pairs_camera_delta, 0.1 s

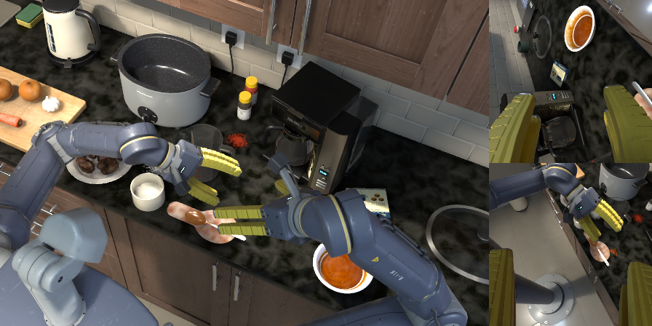R 10 76 996, -56 -5 83, 79 -33 52, 110. L -43 50 1321, 79 39 47, -57 75 34, 73. Camera 1365, 5 -60 -80

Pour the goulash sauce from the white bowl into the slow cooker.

R: position x=+0 y=+0 z=+0 rotation rx=+0.0 ry=+0.0 rz=+0.0 | L: position x=+40 y=+33 z=+19 rotation rx=+5.3 ry=+3.2 rz=+4.8 grip=-27
